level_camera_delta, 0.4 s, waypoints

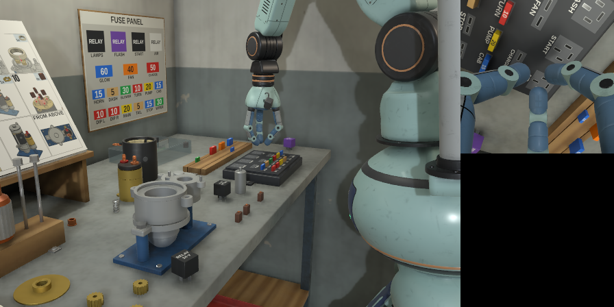R 87 254 1110, 0 100 0, -91 -1 42, 16, tips 0 -16 146, 13 9 146, -13 9 146. Base. Camera 329, 0 26 97, 100 0 0

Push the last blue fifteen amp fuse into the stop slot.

R444504566500499500502t500498501i502501501m498500500 B500500500
